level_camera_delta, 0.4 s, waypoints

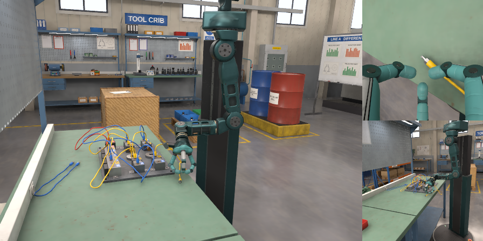R 20 527 1140, 4 84 -54, -5 54 84, 24, tips 0 -21 137, 17 10 136, -18 10 137. Base. Camera 1414, 1 24 97, 100 -2 0

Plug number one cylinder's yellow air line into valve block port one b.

R500512500t500500500i500500500m500500500 B501500499
